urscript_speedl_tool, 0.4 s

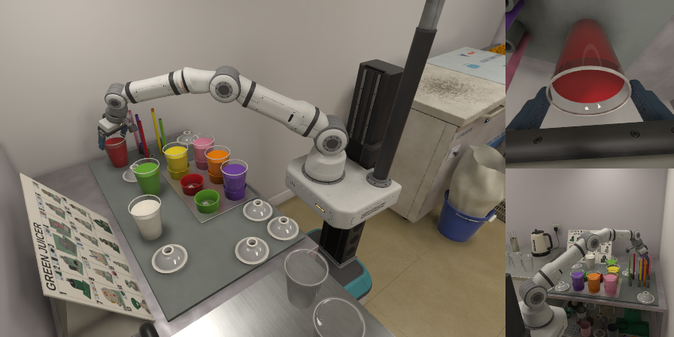R -539 632 1034, -39 90 21, -46 0 -89, 95. Base. Camera 757, 0 59 80, 100 -1 0

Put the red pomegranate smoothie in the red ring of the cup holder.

speedl(in_tool([0.002, -0.001, 0.003, 0.00, 0.00, 0.00]), a=5)
rq_move(48)
set_base([0.000, 0.000, 0.000])
